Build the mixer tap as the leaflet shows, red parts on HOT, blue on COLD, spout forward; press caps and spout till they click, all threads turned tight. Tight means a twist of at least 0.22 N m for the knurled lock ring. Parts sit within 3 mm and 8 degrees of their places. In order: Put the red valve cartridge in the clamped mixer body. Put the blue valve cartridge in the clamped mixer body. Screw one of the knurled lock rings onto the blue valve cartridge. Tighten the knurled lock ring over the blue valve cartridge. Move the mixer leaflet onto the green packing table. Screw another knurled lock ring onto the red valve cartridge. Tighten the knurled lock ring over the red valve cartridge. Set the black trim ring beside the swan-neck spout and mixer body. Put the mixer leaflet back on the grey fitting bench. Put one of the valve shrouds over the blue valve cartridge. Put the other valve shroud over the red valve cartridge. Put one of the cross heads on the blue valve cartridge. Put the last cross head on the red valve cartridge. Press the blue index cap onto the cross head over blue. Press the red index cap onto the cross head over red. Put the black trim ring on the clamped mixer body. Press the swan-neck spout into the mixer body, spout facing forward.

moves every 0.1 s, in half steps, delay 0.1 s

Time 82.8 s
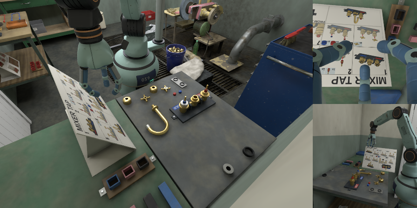C547 R468578337502600493522493403044t500470647i526515647m475515647e470492426

R619526467494486496500
R617534468494486496500
R612540472494486496500
R609548474495488498500
R609554474495488498500
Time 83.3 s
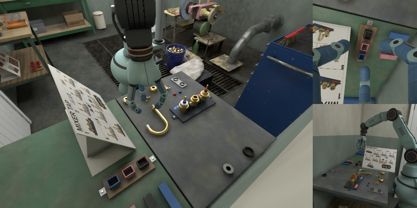C547 R499587329505599489535488407050t500467647i528516647m472517647e481497419

R609560476494488496500
R609562476494488496500
R608562476495488498500
R605560475495486498500
R607560475494486496500
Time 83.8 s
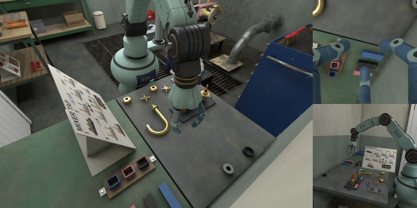C547 R529603323507599486545484412050t500467647i529516647m472517647e494508409

R607560475494488496500
R605560475495488498500
R602562474495488498500
R598566474495488498500
R578562474495492498500
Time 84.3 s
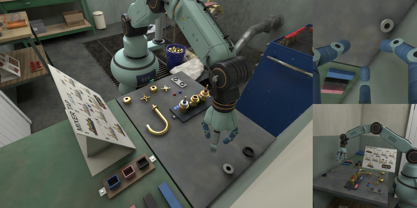C547 R558619316510598483555480419050t500467647i529516647m472517647e509528400

R553556472495496498500
R538556472
R528556470
R523552472
R516542477499498498500
